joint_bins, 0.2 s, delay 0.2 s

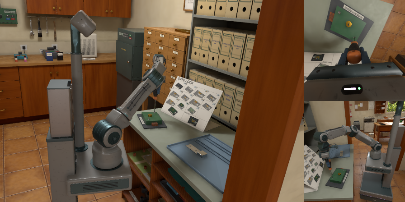R joints -27 51 61 57 -43 92 -138, 435 499 204, 0 1 -100, -54 84 1, 32. Torso joints 390. Base. Camera -32 -1119 750, 25 91 -35, 97 -24 7

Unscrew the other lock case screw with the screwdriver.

123 123 111 126 141 124 207 51 128 128 128 128
